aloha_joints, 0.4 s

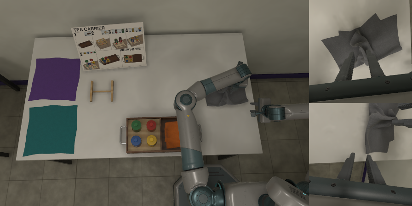R joints 100 39 -101 132 68 -82 4, 550 -151 92, 40 1 -92, 92 2 40, 33. L joints 92 11 -90 78 92 -90 62, 658 -14 84, 0 0 -100, -10 -99 0, 35. Torso joints 634. Base. Camera 141 436 1417, 32 0 -95, -1 -100 0
[1.604, 0.184, -1.579, 1.370, 1.600, -1.575, 1.081, 0.27, 1.741, 0.689, -1.770, 2.299, 1.189, -1.427, 0.065, 0.26, 0.634, 0.000, 0.000, 0.000]

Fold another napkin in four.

[1.615, 0.253, -1.571, 1.469, 1.608, -1.586, 0.777, 0.27, 1.739, 0.678, -1.762, 2.215, 1.276, -1.406, -0.018, 0.26, 0.637, 0.000, 0.000, -0.001]
